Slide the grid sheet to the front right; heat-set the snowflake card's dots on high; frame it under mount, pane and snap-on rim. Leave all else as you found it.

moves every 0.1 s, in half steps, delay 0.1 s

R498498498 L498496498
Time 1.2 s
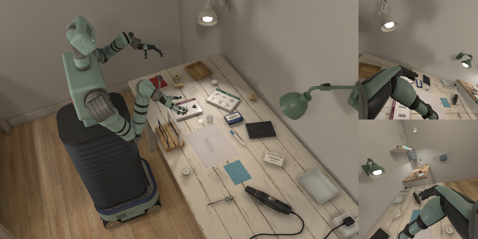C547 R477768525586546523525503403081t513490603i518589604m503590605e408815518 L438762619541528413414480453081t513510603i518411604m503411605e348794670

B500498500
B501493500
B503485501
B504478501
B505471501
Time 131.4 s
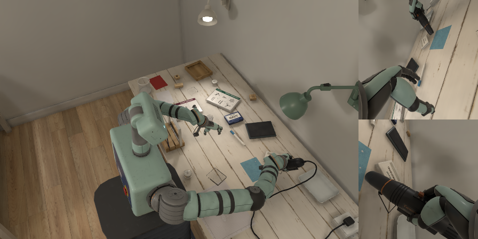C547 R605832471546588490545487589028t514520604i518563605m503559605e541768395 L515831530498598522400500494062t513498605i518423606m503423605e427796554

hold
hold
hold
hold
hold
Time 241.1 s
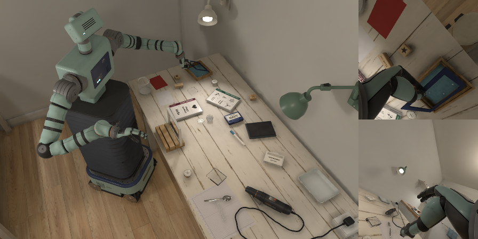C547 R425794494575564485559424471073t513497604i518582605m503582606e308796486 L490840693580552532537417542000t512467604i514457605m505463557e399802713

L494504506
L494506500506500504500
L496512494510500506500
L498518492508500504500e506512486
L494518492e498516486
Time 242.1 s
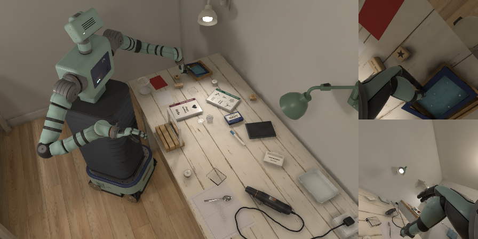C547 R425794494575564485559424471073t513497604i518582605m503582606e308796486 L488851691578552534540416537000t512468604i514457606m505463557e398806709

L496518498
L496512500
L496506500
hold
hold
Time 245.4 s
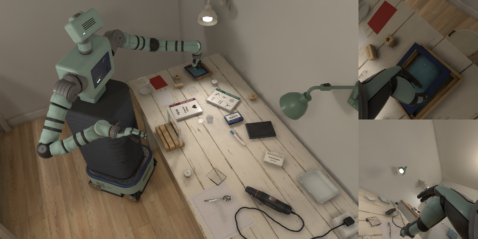C547 R425794494575564485559424471073t513497604i518582605m503582606e308796486 L510852704558575532565434538006t513473604i513447606m505463562e431794694

L522498513
L518498511
L512496508
L504490504502500498500
L496484500502500496500
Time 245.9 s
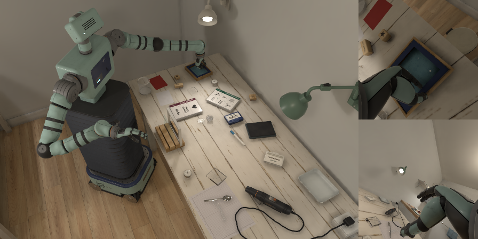C547 R425794494575564485559424471073t513497604i518582605m503582606e308796486 L515853706558574533564433537006t513473604i513447606m505463562e436791690

L486476496502500496500i500501499
L476466489504500494500
L467460481504500494500
L455460476502500494500
L447462472502500494500
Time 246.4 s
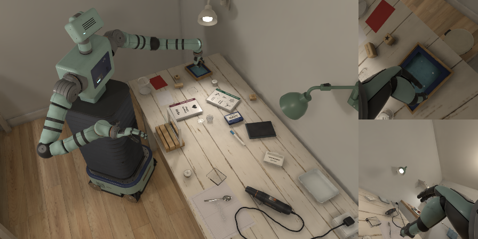C547 R425794494575564485559424471073t513497604i518582605m503582606e308796486 L509845703562570535561429535005t513473604i513448605m505463563e425795700

L447462470502500494500e455512534
L453466472502500496500e465508525
L465474481
L478484489500500500500
L490492496
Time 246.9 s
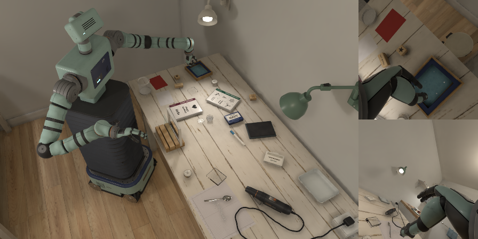C547 R425794494575564485559424471073t513497604i518582605m503582606e308796486 L497837696565567537558426533005t513473604i513448605m505463563e416796707

hold
hold
hold
Lt500504501i500494502m500500503
Lt500515502i500483503m499496519
Lt500528501i503472501m497477537
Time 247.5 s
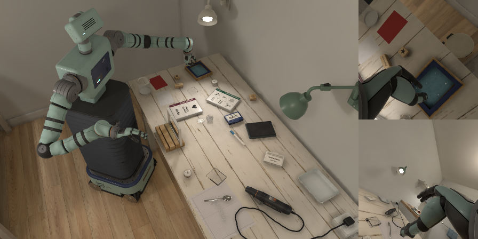C547 R425794494575564485559424471073t513497604i518582605m503582606e308796486 L497836696565567537558426533009t512475605i513444606m505463565e416796707

Lt500531498i504471497m498457536
Lt500523497i505480496m499456522
Lm501469506
Lm501484501
hold
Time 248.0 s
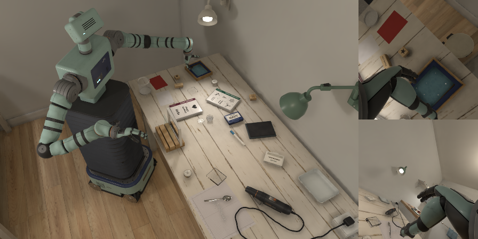C547 R425794494575564485559424471073t513497604i518582605m503582606e308796486 L497836696565567537558426533081t512509604i518412604m503415605e416796707

Lm500497500
hold
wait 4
L497492480498500502500t500499501i500501501m500502500
L496486454494500504500t500496501i500505501
L492480430490502506500t500495501m500504500
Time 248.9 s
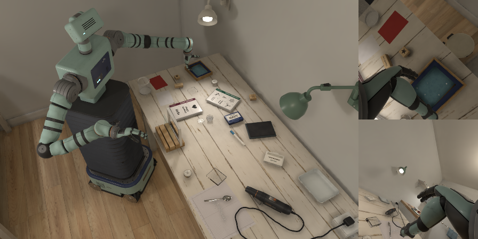C547 R425794495575564485559424471073t513497604i518582605m503582606e308796486 L497836693564568536559427534081t512510603i518411604m504412605e417796706

L491478416488502510500t500495501i500507501m500504500
L491478410488502510500i500505500m500504500
L491476408486502510500t500495500i500506500m500507500e533498467
L491476408486502510500t500492500i500505500m500505500e535498463
L491478408486502512500t500496499i500505500m500506500e537494463
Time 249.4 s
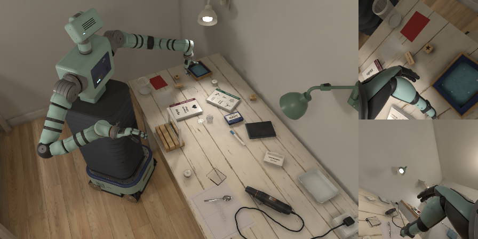C547 R425794494575564485559424471073t513497604i518582605m503582606e308796486 L494830669558577527565436541068t512501606i518422605m504419605e426795699

L491478410486502512500t500494499i500505500m500505500e537494463
L491476408486502510500i500505500m500507500e535494459
L489476402486504510500t500496500i500505500e536494453
L487476400486504512500t500494500i500505500m500507500e536492447
L485478399488502512500t500496500i500505500e534494445
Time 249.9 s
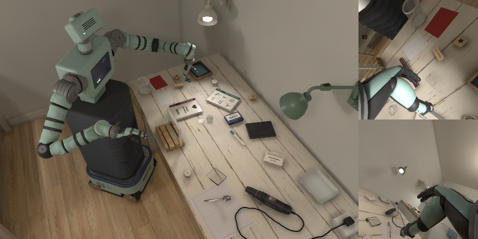C547 R425794494575564485559424471073t513497604i518582605m503582606e308796486 L492825642551585515572449547053t512494605i518429605m504427605e436793687

L483478401488502510500t500494500i500505500m500507500e530494445
L479478405490502510500t500490500i500505500e526496445
L477480409492504510500t500489500i500507500m500507500
L477482411492504510500t500490500i500505500
L475482413494502508500t500496500i500505500m500505500
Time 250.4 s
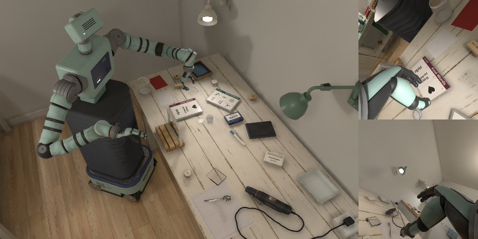C547 R425794494575564485559424471073t513497604i518582605m503582606e308796486 L487821614542590506578460549032t512482605i518438605m504437605e443790671

L471486419496502508500t500496500i500505500m500506500
L469486421496504508500i500505500m500505500e508498440
L467488423496504508500t500497499i500502499m500501499e506500438
L465488425498504506500t501490498i500506499m500503499e504496440
L462490431502504506500t500498500i500502500m500502500
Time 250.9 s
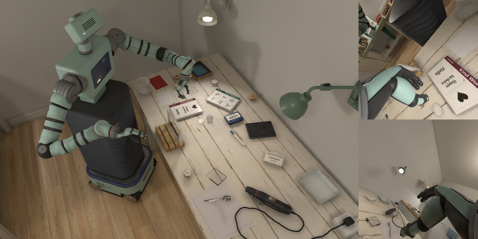C547 R425794494575564485559424471073t513497604i518582605m503582606e308796486 L478818591535594503582468548020t513476604i518444605m504443605e446789655

L460490433502504506500t501493498i500505499m500504499
L456492430504504506500t500504501i500498501m500500501
L452492428506504506500
L448492426506504506500i500497501m500499501
L447492424504504506500e485490425
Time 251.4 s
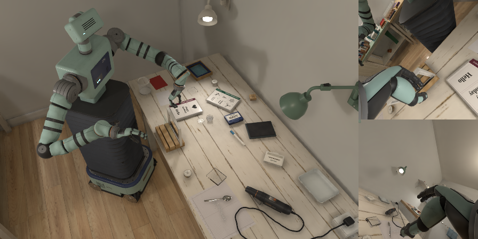C547 R425794494575564485559424471073t513497604i518582605m503582606e308796486 L466816571529595506586471543017t513475604i518446605m504445606e446784637

L447494424504504506500e479488421
L448494428506504506500e477482423
L458492443504504504500
L471494463502504502500
L487496484
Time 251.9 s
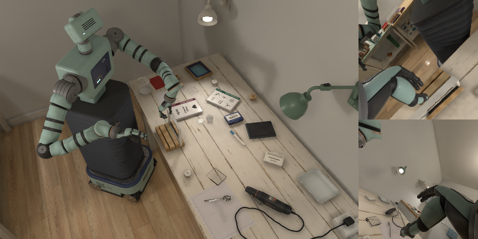C547 R425794494575564485558424471073t513497604i518582605m503582606e308796486 L453815551525596510589473538018t513476605i518445606m504445606e441780619

hold
L498496504
hold
L498502502
L502524504
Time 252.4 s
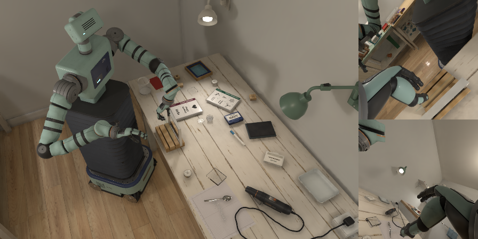C547 R425794494575564485559424471073t513497604i518582605m503582606e308796486 L452815550524596510589474537018t513476605i518445606m504445606e440780619

L504544506
L502532506
L498510504500500500500
hold
hold
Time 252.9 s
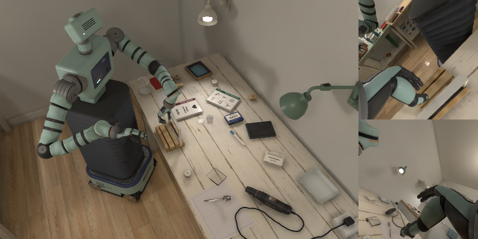C547 R425794494575564485559424471073t513497604i518582605m503582606e308796486 L453823550524597510589474537018t513476605i518445606m504445606e439784619

hold
hold
L500496504
L500496506
hold
hold
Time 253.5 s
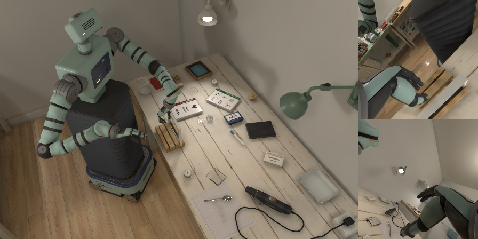C547 R425794494575564485559424471073t513497604i518582605m503582606e308796486 L453822551524596510589474537018t513476605i518445606m504445606e439784619

hold
L500504502
L502510504500500502500
L502516504498500502500
L502522504498500502500
L502524504
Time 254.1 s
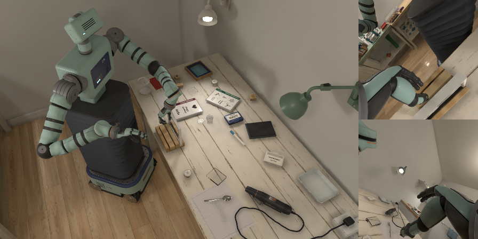C547 R425794494575564485559424471073t513497604i518582605m503582606e308796486 L453826551523597510589475538018t513476605i518445606m504445606e438785619

L502522504498500502500
L500516504
L500510504500500502500
L500504504
hold
